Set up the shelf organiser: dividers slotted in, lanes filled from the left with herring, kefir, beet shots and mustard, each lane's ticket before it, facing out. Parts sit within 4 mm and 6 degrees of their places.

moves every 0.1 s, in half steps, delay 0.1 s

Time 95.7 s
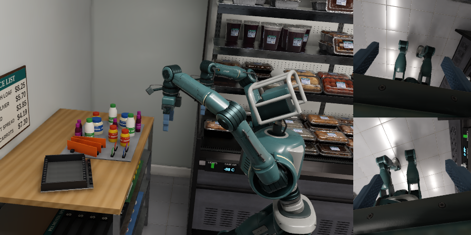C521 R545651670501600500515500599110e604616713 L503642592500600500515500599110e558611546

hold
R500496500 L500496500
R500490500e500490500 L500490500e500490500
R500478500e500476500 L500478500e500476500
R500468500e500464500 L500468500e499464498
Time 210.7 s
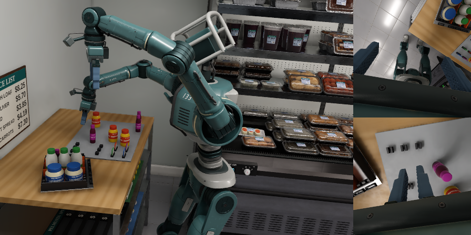C521 R396683678481598501497499600017e467615719 L438590544500600500472500596110e507559526

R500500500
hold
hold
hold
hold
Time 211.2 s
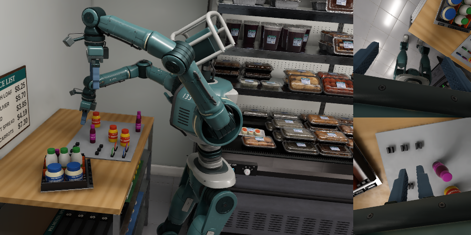C521 R396683678481598501496499600017e467615719 L438590544500600500472500596110e507559526

hold
R511502519500502500526
R526502540500504500500
R536502557500506500500
R538502562500508500500
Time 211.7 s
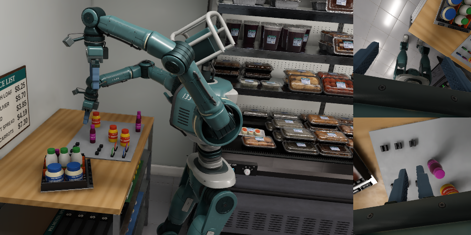C521 R399683683481598501498499600017e471616722 L438590544500600500472500596110e507559526

R535504559
R528502547500504500500
R516500526
R505500509
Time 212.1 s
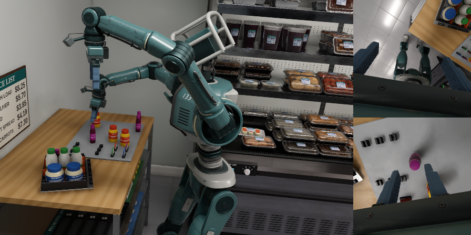C521 R406684694481598501502499600043e481618728 L438590544500600500472500596110e507559526

hold
hold
hold
R494522500
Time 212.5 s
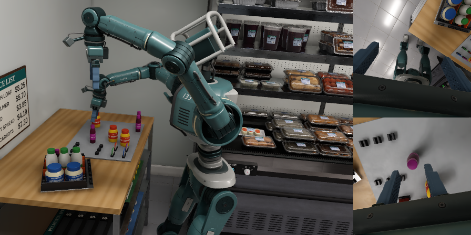C521 R406684694481598501502499600043e482618729 L438590544500600500472500596110e507559526

R489542500
R492552501
R496544501500502500474
R500528500
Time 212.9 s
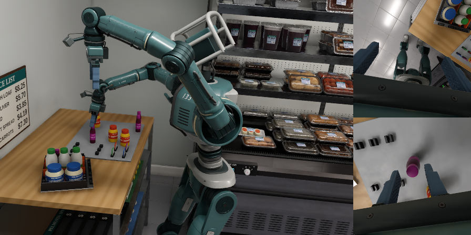C521 R405692695482598502502499600043e480619728 L438590544500600500472500596110e507559526

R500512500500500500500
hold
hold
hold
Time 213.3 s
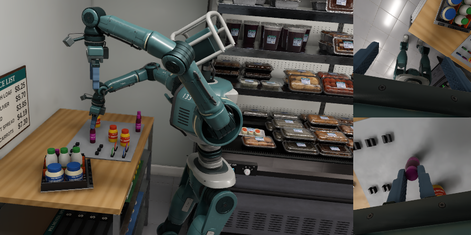C521 R405694695482598502503499600020e479619727 L438590544500600500472500596110e507559526

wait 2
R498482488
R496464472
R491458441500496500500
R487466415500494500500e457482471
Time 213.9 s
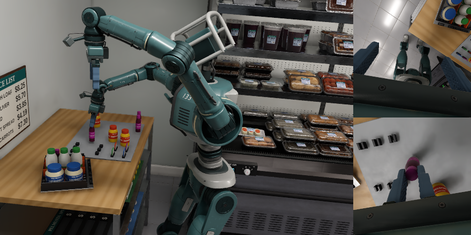C521 R404689689482598502502499600020e477618726 L438590544500600500472500596110e507559526

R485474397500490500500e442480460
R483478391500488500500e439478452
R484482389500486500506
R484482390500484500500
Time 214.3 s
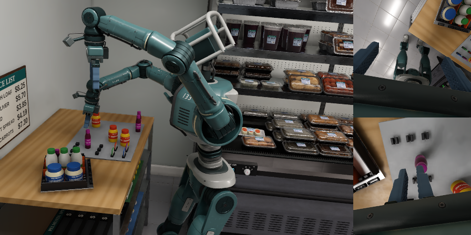C521 R401684670481598501495498600017e468615720 L438590544500600500472500596110e507559526

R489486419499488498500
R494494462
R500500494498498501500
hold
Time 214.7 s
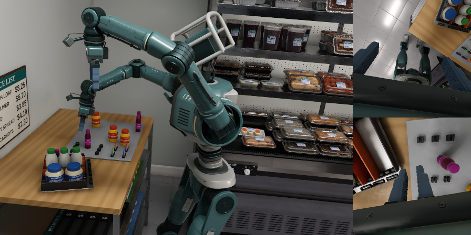C521 R399682656482598500489498599017e459613710 L438590544500600500472500596110e507559526

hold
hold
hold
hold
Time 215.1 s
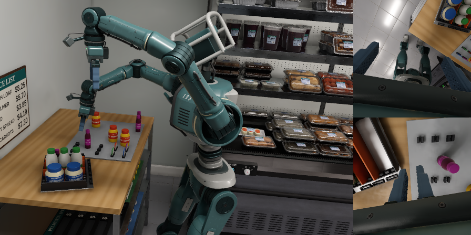C521 R399682656482598499488499599017e459613711 L438590544500600500472500596110e507559526

hold
R505502526500496500526
R511504551500492500500
R516506575500484500500
R518506581500480500500
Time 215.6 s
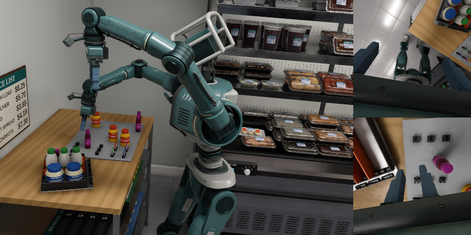C521 R400683661482598498485499599030e462614714 L438590544500600500472500596110e507559526

R517504575500482500500
R514504559500488500500
R506502534
hold
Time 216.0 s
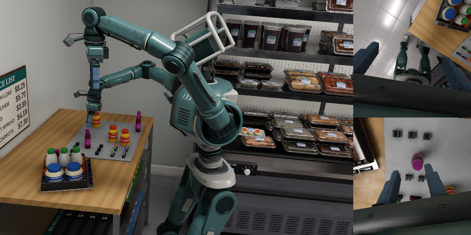C521 R404684677482598495473500596043e473617724 L438590544500600500472500596110e507559526

hold
R500500500
R500504500
R493522498
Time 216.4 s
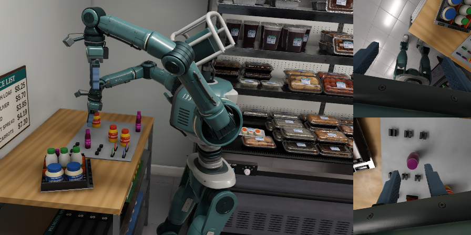C521 R404684678482598496473499596043e473617724 L438590544500600500472500596110e507559526

R488542496
R490548497
R497542499500500500472
R500528500
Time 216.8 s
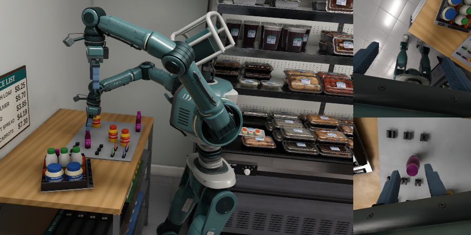C521 R402692677482598496473499596043e471618722 L438590544500600500472500596110e507559526

R500514500
hold
hold
hold
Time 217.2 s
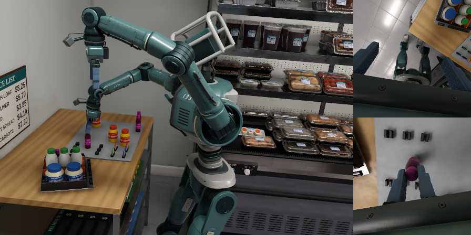C521 R402694677482598496473499596020e470619722 L438590544500600500472500596110e507559526

hold
R501500502500500500494
hold
R500500500
hold
R499496498
R498482490
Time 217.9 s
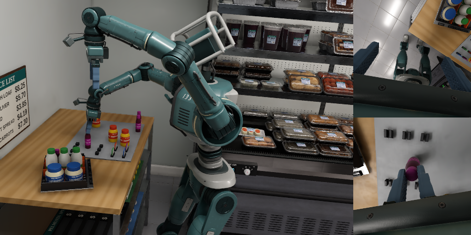C521 R402694677482598496473499596019e470619722 L438590544500600500472500596110e507559526

R497466475
R494460449e475482479
R489462425e459478464
R484468408e447476450
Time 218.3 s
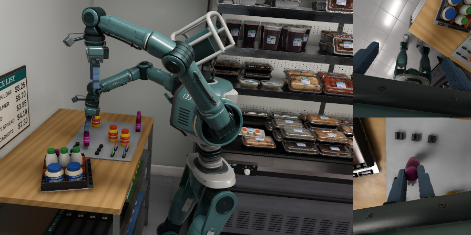C521 R401687668482598496473499596019e466616718 L438590545500600500472500596110e507559526

R484474401e444482442
R485474399
R487476398
R485478399
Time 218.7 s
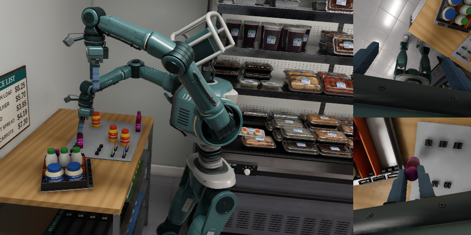C521 R398682650482598496473499596019e457613709 L438590544500600500472500596110e507559526

R485478397
R485484399
R487490402
R488496417
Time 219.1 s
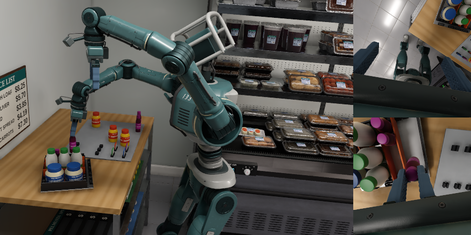C521 R394678629482598496473499596019e448611694 L438590544500600500472500596110e507559526

R491498435
R495500463
hold
R500500500
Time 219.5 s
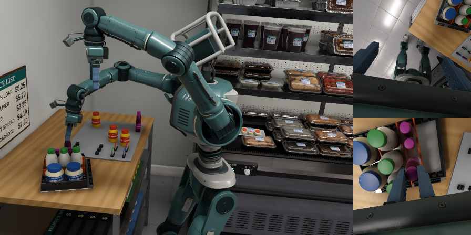C521 R393678617482598496473499596019e443611682 L438590544500600500472500596110e507559526

hold
R497502499
R489520498
R481540494e492514479
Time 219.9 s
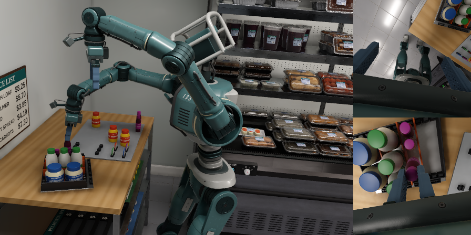C521 R392678617482598496473499596019e443611682 L438590544500600500472500596110e507559526

R482558496
R486560497
R496554500
R498538501
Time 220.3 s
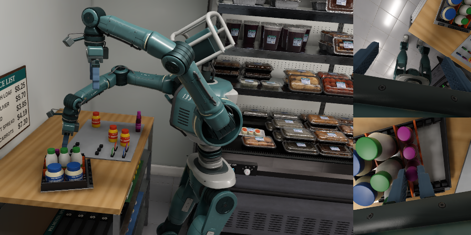C521 R389690616482598496473499596019e442615678 L438590544500600500472500596110e507559526

R498520501
R500510500500500500510
R500502500500500500509
hold
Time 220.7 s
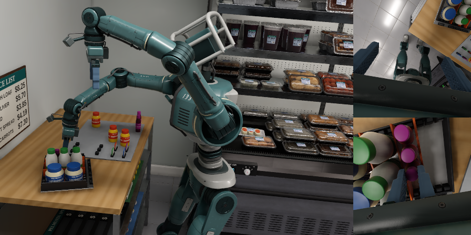C521 R389694617482598496473499596025e441618677 L438590544500600500472500596110e507559526

R500500500
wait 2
R503472503
R508446510500500500515
R518440532
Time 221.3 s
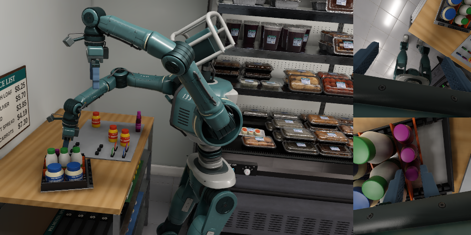C521 R389691617482598496473499596028e442616679 L438590544500600500472500596110e507559526

R531460553500502500500
R542480576500506500500
R552494592500512500500
R556500598500516500500
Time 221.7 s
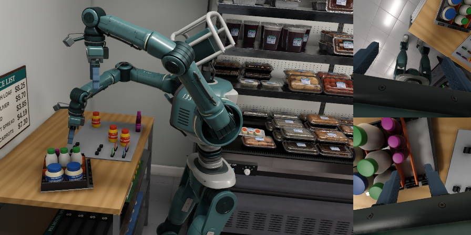C521 R395683627481598496475499597043e446613690 L438590544500600500472500596110e507559526

R559500600499518498500e557496590
R556500598501520497500
R556502598502522499500
R556502598502524499500
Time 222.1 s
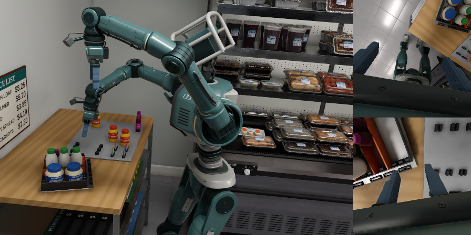C521 R408683649481598499489499599043e461613713 L438590544500600500472500596110e507559526

R557500600500526500500
R556500598500528500500
R556502598502528499500
R556500598501528497500
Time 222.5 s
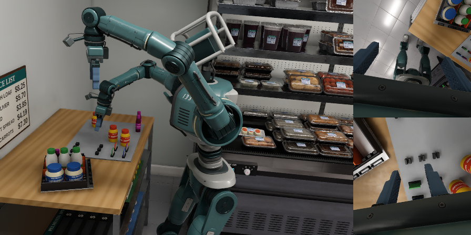C521 R420683670481598502508499600043e480618728 L438590544500600500472500596110e507559526

R556500598499530498500
R556500598500530500500
R556500598502528499500
R556500598502526499500e610536519
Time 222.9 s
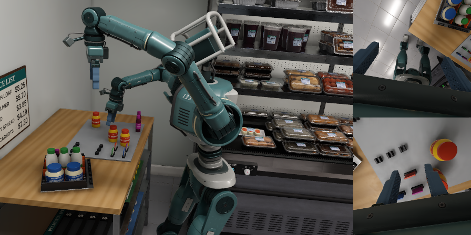C521 R432683690482598506529499596043e502624736 L438590544500600500472500596110e507559526

R556500598502526499500e605542507
R556502598500526500500
R558502598500524500500
R559500600502520499500
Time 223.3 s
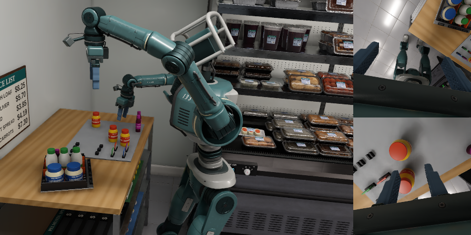C521 R443683708483598509544499590043e519630737 L438590544500600500472500596110e507559526

R556500598502518499500e584518483
R554500597502516499500e572516481
R552500594500514500500e565512480
R547500580e553504482
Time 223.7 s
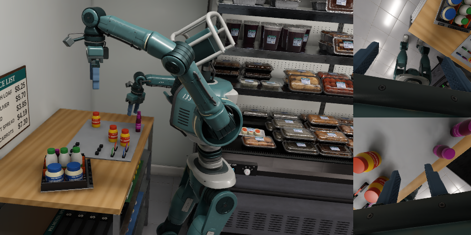C521 R455683728485598512556499583043e537634733 L438590544500600500472500596110e507559526

R537500563500504500500e537504486
R520500535
R507500512
hold
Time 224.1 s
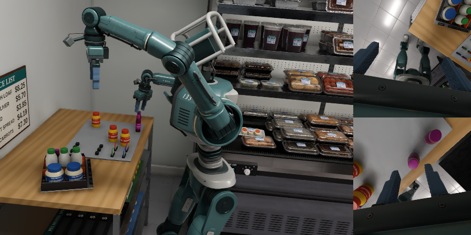C521 R462683742485598512559499581043e545635730 L438590544500600500472500596110e507559526

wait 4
R499500498
hold
hold
hold
R495524504
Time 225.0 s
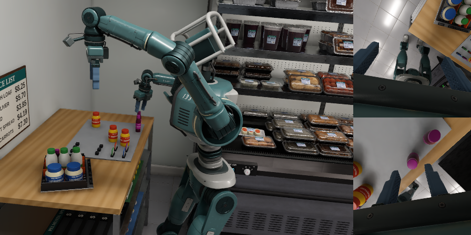C521 R462683741485598512559499581043e545635730 L438590544500600500472500596110e507559526

R490544508
R492552507e492508501
R496544501500498500472e497510499
R500528500e497508499
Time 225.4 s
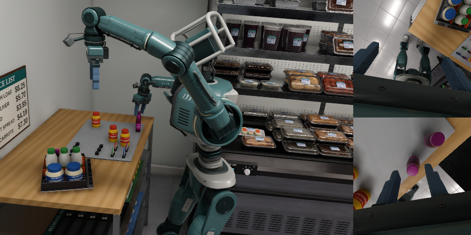C521 R461690743486598512559499581043e544635731 L438590544500600500472500596110e507559526

R500512500500500500500
hold
hold
hold
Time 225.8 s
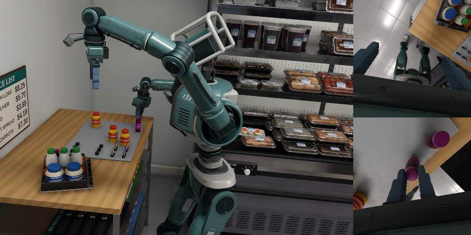C521 R461694743486598512558499581020e544636731 L438590544500600500472500596110e507559526

hold
R500500500500500500494
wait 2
R500476500
R500450500
R500422500e497490503
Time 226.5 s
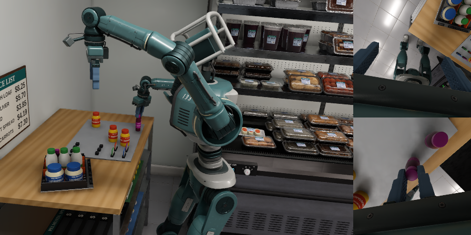C521 R461691743485598512558499581019e544636731 L438590544500600500472500596110e507559526

R500406500e495492504
R499394498e486488508
R498398494e478482510
R490420480e479468512
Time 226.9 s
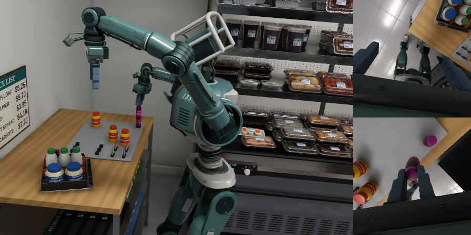C521 R461668742485598512558499581019e542632732 L438590544500600500472500596110e507559526

R481450462e475466512
R469480435500496500500
R457500414500490500500
R451512403500486500500
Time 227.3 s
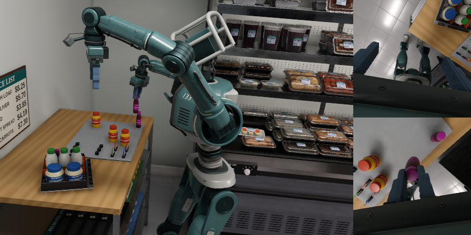C521 R456662732485598512557499582019e537628734 L438590544500600500472500596110e507559526

R450514401500482500500e432492513
R452514401500480500500
R452512401498478501500
R452514401498476501500
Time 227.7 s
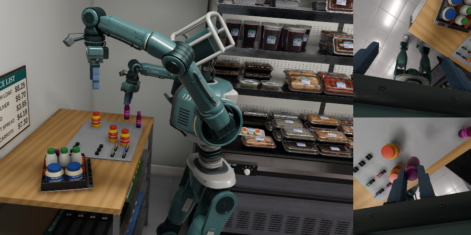C521 R446665712484598510546498589019e524625737 L438590544500600500472500596110e507559526

R452514401498474501500
R452514401500472500500
R452512401500470500500
R453514402500470500500
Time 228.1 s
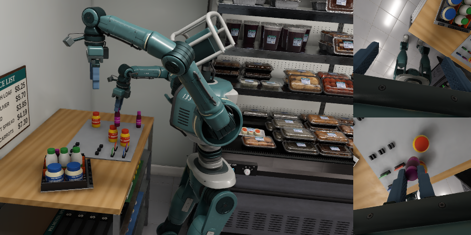C521 R436668691483598507528498596019e505622736 L438590544500600500472500596110e507559526

R452514401498472501500
R452512401498472501500
R452512401498470501500
R451512403500472500500e409488447
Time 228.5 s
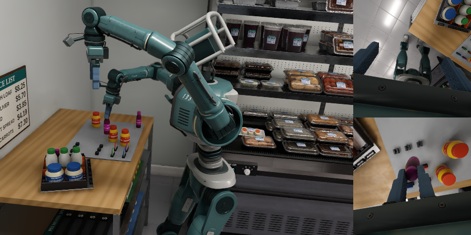C521 R426671671482598503507499600019e484619730 L438590544500600500472500596110e507559526

R451514403500474500500e414486443
R450512401501474502500
R452512401499476503500
R452512401498478501500
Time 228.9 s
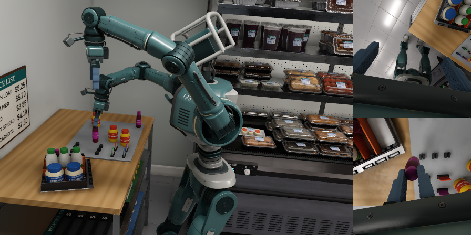C521 R415674650482598500488498599019e465617718 L438590544500600500472500596110e507559526

R453514402500480500500
R453512402500484500500
R456512405498486501500
R461510419
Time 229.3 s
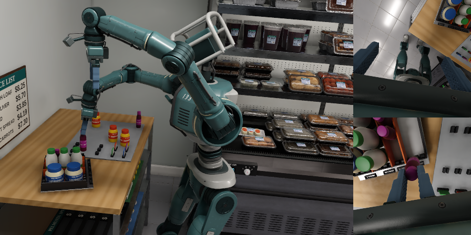C521 R404677628482598496474499597019e448618696 L438590544500600500472500596110e507559526

R470508437
R483504466501500502500
R494502489
hold
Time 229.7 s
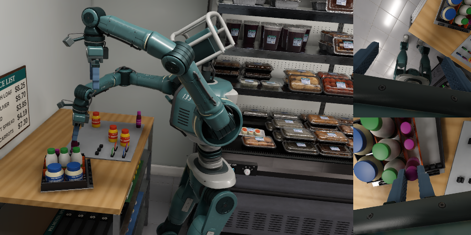C521 R400678619482598496473498596019e445619688 L438590544500600500472500596110e507559526

hold
hold
hold
R490520497
R483540496
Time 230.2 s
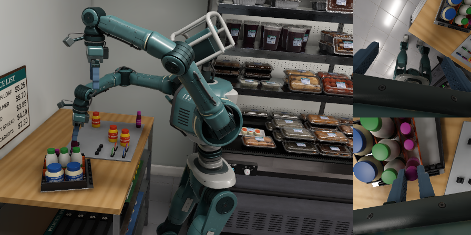C521 R400678619482598496473498596019e445619688 L438590544500600500472500596110e507559526

R483558496
R489560498
R495552498498500501500e496514491
R499538498e498508494
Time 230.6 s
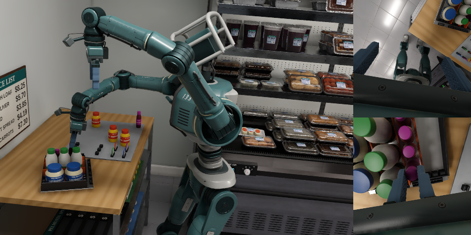C521 R397689619482598496473498596019e444623685 L438590544500600500472500596110e507559526

R500520500e499508496
R500510500500500500510
R500502500500500500509
hold
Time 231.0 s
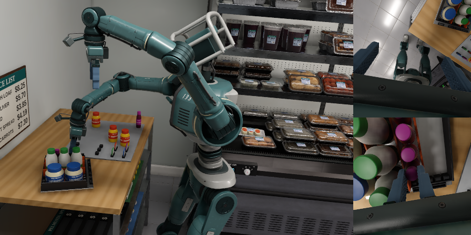C521 R397694618481598496473499596020e444625685 L438590544500600500472500596110e507559526

R501500502
hold
hold
hold
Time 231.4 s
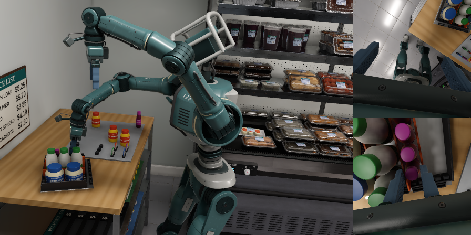C521 R397694619481598496473499596028e444625685 L438590544500600500472500596110e507559526

R501472504
R504446511500500500515
R513442529
R524460553
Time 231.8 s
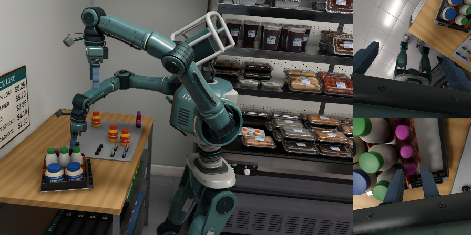C521 R398687620481598496473499596033e444623686 L438590544500600500472500596110e507559526

R535480576499506498500
R542492593499510498500
R547500602500514500500
R547500602502516499500
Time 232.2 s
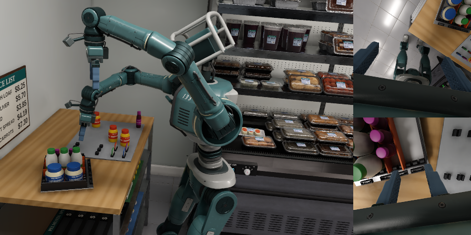C521 R405683636482598496477500597043e451620701 L438590544500600500472500596110e507559526

R547502602502520499500
R546502600501520497500
R547502602499522498500
R547500602500522500500
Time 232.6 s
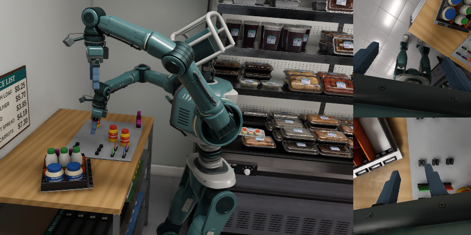C521 R416683660482598499493499600043e470621721 L438590544500600500472500596110e507559526

R547500602500524500500
R546500600502526499500
R546500600502526499500
R546500600502526499500
